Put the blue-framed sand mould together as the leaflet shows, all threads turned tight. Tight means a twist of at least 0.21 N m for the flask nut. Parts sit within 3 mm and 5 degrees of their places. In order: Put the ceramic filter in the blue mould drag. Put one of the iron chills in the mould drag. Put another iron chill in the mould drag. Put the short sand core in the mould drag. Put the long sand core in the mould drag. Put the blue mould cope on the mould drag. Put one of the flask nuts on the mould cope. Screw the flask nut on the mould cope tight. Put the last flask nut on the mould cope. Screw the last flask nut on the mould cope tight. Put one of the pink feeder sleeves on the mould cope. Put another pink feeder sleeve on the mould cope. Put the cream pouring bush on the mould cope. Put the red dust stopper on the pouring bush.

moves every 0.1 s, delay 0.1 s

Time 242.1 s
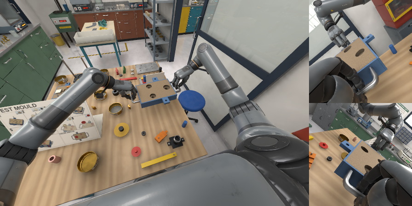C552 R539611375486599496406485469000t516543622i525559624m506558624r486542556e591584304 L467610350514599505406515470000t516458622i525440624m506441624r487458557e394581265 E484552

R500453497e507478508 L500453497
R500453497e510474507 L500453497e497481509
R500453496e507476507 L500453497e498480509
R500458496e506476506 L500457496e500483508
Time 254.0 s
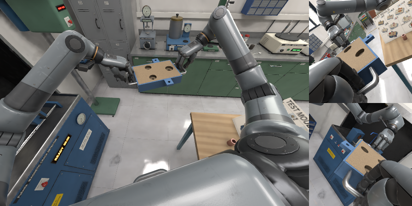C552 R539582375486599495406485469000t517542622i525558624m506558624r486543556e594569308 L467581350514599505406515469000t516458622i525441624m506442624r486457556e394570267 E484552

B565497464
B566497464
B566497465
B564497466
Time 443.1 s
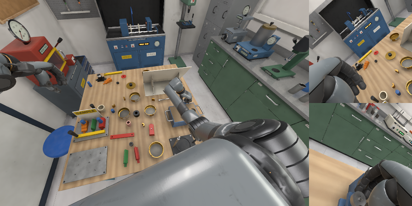C554 R563672382500600501599500486018t510530622i525565624m506564623r487541558e553613296 L404575327500600500513500401026t516475624i525432624m506432625r487460567e374559223 E478554

Rt507515496i499493498m500494498
R501499501t499500500i500499500m500501500r500499500
Rt499499500i500501500r500499501
Rt500499500i500502500m500502500
Rt501499500i500502500m500502500
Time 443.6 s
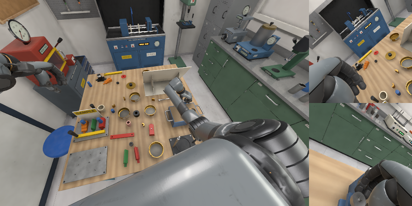C554 R563671382500600501599501486023t509527622i525567624m506566623r487541558e553613296 L404575327500600500513500401026t516475624i525432624m506432625r487460567e374559223 E478554

Rt501498500i500503500m500503500
Rt505493500i501506500m500506500r500499504
Rt507492501i500504501m500505501r500499506
Rt506495501r500499506
Rt503499501i500501500r500500505
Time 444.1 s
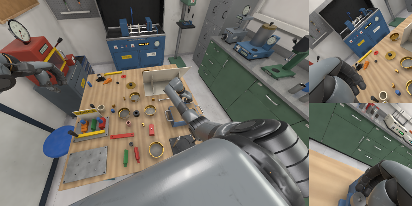C554 R563671382500600501599501486035t514520623i526572625m506572624r487540562e553612297 L404575327500600500513500401026t516475624i525432624m506432625r487460567e374559223 E478554

hold
Rt501501500
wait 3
Rr500500501
hold
R500500499
hold
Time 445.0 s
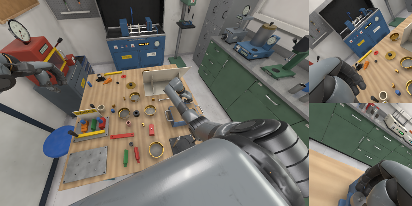C554 R563671382499600501599501486035t517521623i526573624m506572624r487540567e553613296 L404575327500600500513500401026t516475624i525432624m506432625r487460567e374559223 E478554

hold
R501500500500497500500
R501500500500481500500
R501500500500463500500t500502500i500498500m500498500
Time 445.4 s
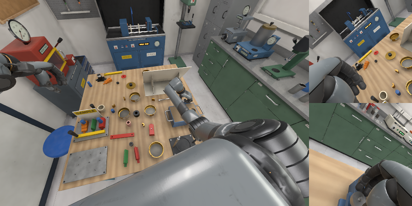C554 R563671382499600501600501491035t517521623i526573624m506572624r487540567e556614294 L404575327500600500513500401026t516475624i525432624m506432625r487460567e374559223 E478554

R501500499501455500500t500508500i499493500m500492500e539508467
R500499499501457500500t500512500i499489500m500489500
R500499499501473500500t500511500i499489500m500490500
R500500500t500505498i500500499m500500499r500500499
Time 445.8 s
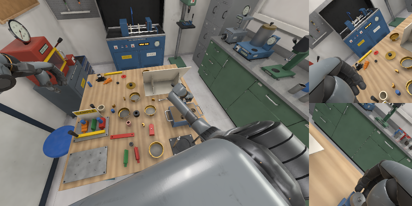C554 R563672382500600500587500549023t517526624i525567625m506565625r487540567e569616283 L404575327500600500513500401026t516475624i525432624m506432625r487460567e374559224 E478554

R500501501500501500500t501518493i500493497m500495496r500500497
R500501500500506500500t503532486i499487494m500489493
R500500501500514500500t504533486i499485495m500487494r500500497 L500500500
R501499501500523500500t505533486i499482494m500484493r500500497
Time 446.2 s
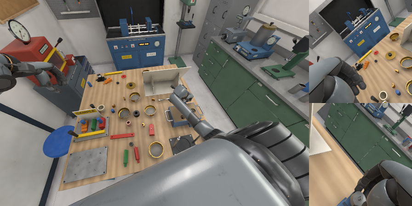C554 R563672381500600500588500547020t516529622i525566624m506564623r487540564e567616284 L404576327500600500513500401026t516475624i525432624m506432625r487460567e374559223 E478554

R502500501500528501500m500484494r500500497
R502500500499530501500r500500497
R501500499499530500500i499484495m500485494r500500497
R500500500499528499500t511534486
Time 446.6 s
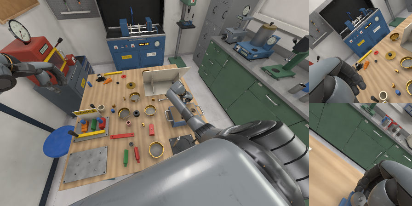C554 R563672382499600500600501507018t511529622i525565624m506563623r487540561e556614293 L404575327500600500513500401026t516475624i525432624m506432625r487460567e374559223 E478554

R500500500499518500500r500501498
hold
Rt515533486r500501498
R501500500500501500500
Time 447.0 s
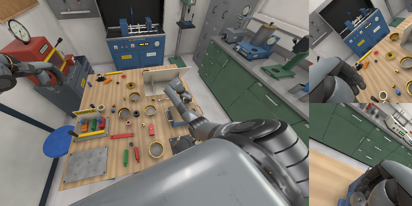C554 R563672382499600500599501487017t509530622i525564624m506563624r487541558e553613296 L404575327500600500513500401026t516475624i525432624m506432625r487460567e374559223 E478554

Rt516533486r500501499
hold
R501500502t509520494i499491497m500494497
Rt500502500i500498500m500501500r500499500
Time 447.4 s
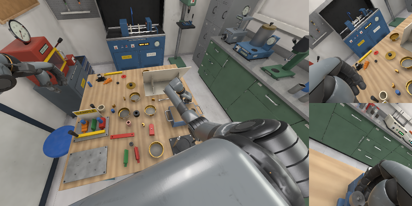C554 R563672381500600500599500486016t512530622i525565624m506560623r487542557e553613297 L404575327500600500513500401026t516475624i525432624m506432625r487460567e374559224 E478554

Rt499499500i500500499m500502501
Rt499499500i500501500m500502500
Rt500499500i500502500m500503500
Rt501498500i500502500m500503500
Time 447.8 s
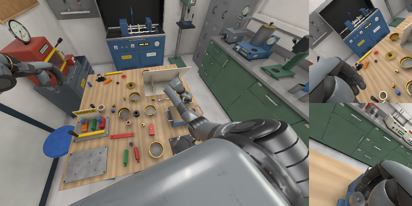C554 R563672382500600500599500486021t509527623i525567624m506563624r487541557e553613297 L404575327500600500513500401026t516475624i525432624m506432625r487460567e374559223 E478554

Rt504493500i501507500m500508500r500500503
Rt506492500i501506500m500509500r500499505
Rt506495501i500503501m500506501r500499506
Rt504499501r500499506
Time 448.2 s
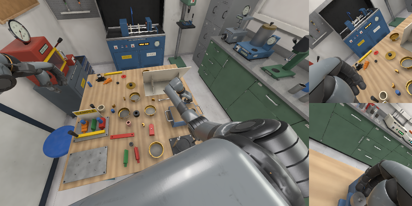C554 R563672382499600500599501486037t515520623i526573624m506573624r487540562e553612297 L404575327500600500513500401026t516475624i525432624m506432625r487460567e374559223 E478554

Rr500500505
hold
Rt500501500
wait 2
R500489500
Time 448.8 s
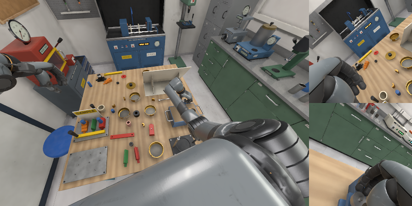C554 R563672382499600500599500486035t517521624i526572625m506573625r487540566e553612297 L404575327500600500513500401026t516475624i525432624m506432625r487460567e374559223 E478554

R498478499500498500500t500498500i500503500m500502500e507502497
R488476495500491500500t500493500i501507500m500507500
R477480490500483500500
R466488487500476500500
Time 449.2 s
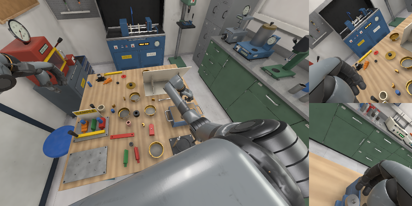C554 R559664380499600500600501495044t517517624i526577625m506577625r487540566e555615292 L404575327500600500513500401026t516475624i525432624m506432625r487460567e374559223 E478554

R460496485500472500500
R458499484501470500500
R458500484501470500500e511506478
R459500484500470500500e512504483
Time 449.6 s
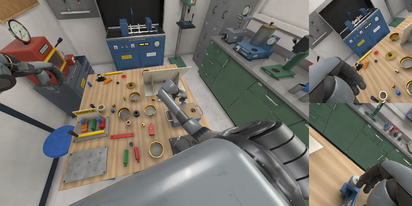C554 R542661374500600501593500536049t517514624i526579625m506580625r487540566e559619282 L404575327500600500513500401026t516475624i525432624m506432625r487460567e374559223 E478554

R459501485500470500500e511503485
R458500485500470501500e511502488
R458500484500470501500
R459500484500471500500
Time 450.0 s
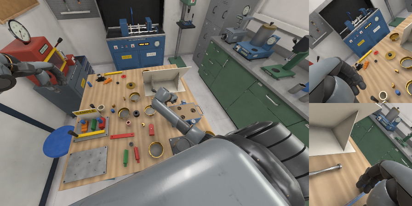C554 R526662368500600500572500570049t517514624i526579625m506580625r487540566e562619277 L404575327500600500513500401026t516475624i525432624m506432625r487460567e374559223 E478554

R459500484500471500500
R458499485500470501500
R458499485500470501500e509497503
R459500485500470501500e508496507
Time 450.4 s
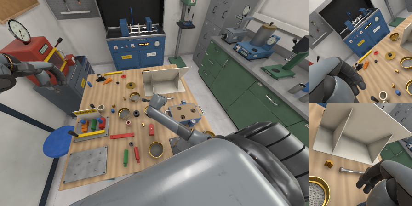C554 R506661360500600500529500596049t517514624i526579625m506580625r487540566e567619276 L404575327500600500513500401026t516475624i525432624m506432625r487460567e374559223 E478554

R459500485500471501500e506496509
R458499485500471501500
R458499485500470501500
R458499485500470501500
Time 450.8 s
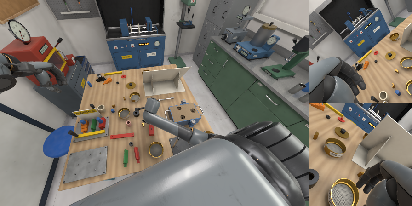C554 R487662353500600500484500599049t517514624i526579625m506580625r487540566e568617280 L404575327500600500513500401026t516475624i525432624m506432625r487460567e374559223 E478554

R459499485500471501500
R458499485500470501500
R458499485500470500500
R458500485500470500500e488490527
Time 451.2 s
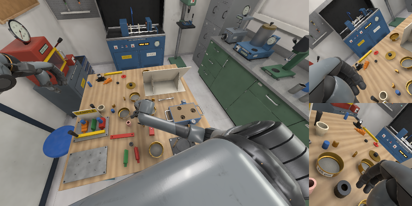C554 R469661346500600500442500582049t517514624i526579625m506580625r487540566e565615289 L404575327500600500513500401026t516475624i525432624m506432625r487460567e374559223 E478554

R458502485500471501500e485489528
R462511487500474501500
R468520489500478501500
R481525494499487501500
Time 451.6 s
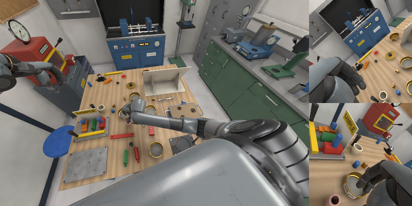C554 R454664340500600501416500555049t517514624i526579625m506580625r487540566e559612297 L404575327500600500513500401026t516475624i525432624m506432625r487460567e374559223 E478554

R494524499
R500515501
hold
hold
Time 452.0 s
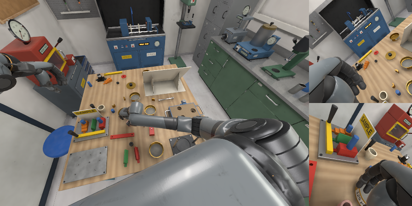C554 R449673339500600500411500545049t517514624i526579625m506580625r487540566e555611298 L404575327500600500513500401026t516475624i525432624m506432625r487460567e374559223 E478554

hold
hold
hold
hold
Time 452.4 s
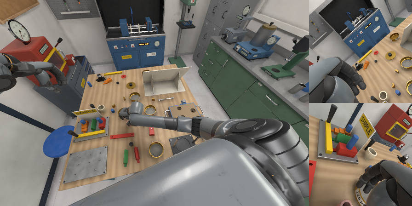C554 R449673339500600500411500545049t517514624i526579625m506580625r487540566e555611298 L404575327500600500513500401026t516475624i525432624m506432625r487460567e374559223 E478554

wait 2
R500510500
R499520500500499500500
R499525500
R499525500
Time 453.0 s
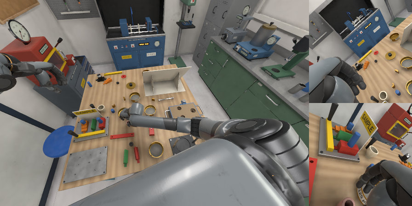C554 R449679339500600500410500544049t517514624i526579625m506580625r487540566e553612297 L404575327500600500513500401026t516475624i525432624m506432625r487460567e374559223 E478554

R500524500
R500519499
R500511499
hold
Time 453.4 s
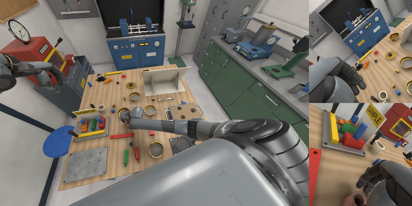C554 R449688339500600500410500544049t517514624i526579625m506580625r487540566e550613295 L404575327500600500513500401026t516475624i525432624m506432625r487460567e374559223 E478554

R500500500
hold
Rt500504500i500497500m500497500
Rt500507500i500495500m500495500
Ri499495500m500495500
Rt500505500i499494500m500495500
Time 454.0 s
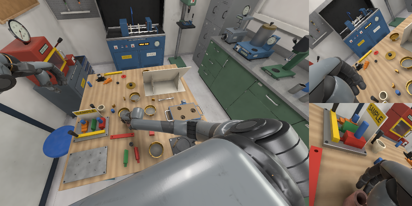C554 R449688339500600500410500544041t517518624i526576625m506576625r487540566e550613295 L404575327500600500513500401026t516475624i525432624m506432625r487460567e374559223 E478554

Rt500504500i499494500m500495500
Rt500504500i499494500m500495500
Rt500504500i499494500m500495500
Rt500504500i500496500m500495500
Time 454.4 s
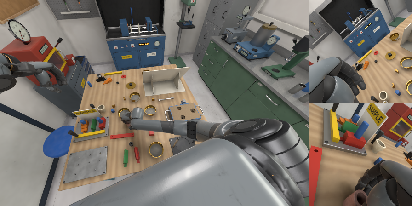C554 R449688339500600500410500544030t517523624i526569625m506570625r487540566e550613295 L404575327500600500513500401026t516475624i525432624m506432625r487460567e374559223 E478554

Rt500499500i500499500m500495500
Rt501502499i500497499m500499499
Rt501508499i500495499m500498499r500500499
Rt501514497i499493498m500497498r500500497
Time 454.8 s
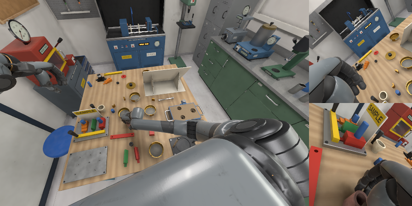C554 R449688339500600500410500544029t517522624i525567625m506567624r487540566e550613295 L404575327500600500513500401026t516475624i525432624m506432625r487460567e374559223 E478554

R500498500t501516496i499492498m500495498
R500489500t501515497i499491498r500500497
R501478500m500494498r500500497
R503464500t502514497r500500497
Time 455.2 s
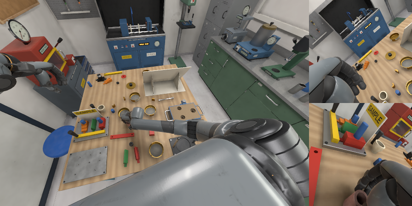C554 R449686339499600500410500544026t516524623i525567625m506567624r487540563e550613295 L404575327500600500513500401026t516475624i525432624m506432625r487460567e374559223 E478554

R507454502500499499500r500500497
R517453504500497499500
R529458507500495500500r500501497
R541471509500494500500e542480513
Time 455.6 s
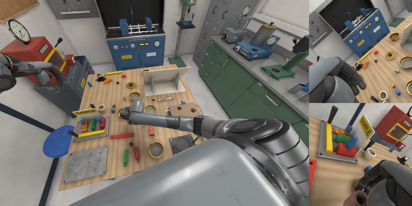C554 R454666340500600500409500542026t516524624i525567625m506567624r487540560e563609301 L404575327500600500513500401026t516475624i525432624m506432625r487460567e374559223 E478554

R549482511500493500500
R552492512500492500500r500501499
R553497512499492500500
R553500513499493500500
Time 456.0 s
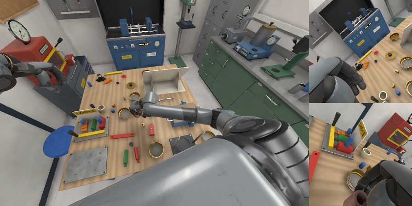C554 R475660345500600501405499532026t516524624i525567625m506567624r487542557e582598303 L404575327500600500512500401026t516475624i525432624m506432625r487460567e374559223 E478554

R552500513500493500500r500501499
R553500513500492499500
R552500512500492499500
R553500513500492500500
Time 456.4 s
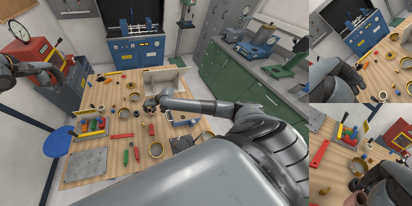C554 R498660350500600501402500521026t516524624i525567625m506567624r486543556e597584303 L404575327500600500513500401026t516475624i525432624m506432625r487460567e374559223 E478554

R553500512500492500500
R552500512499493500500
R552500512499493500500
R552500513500492499500
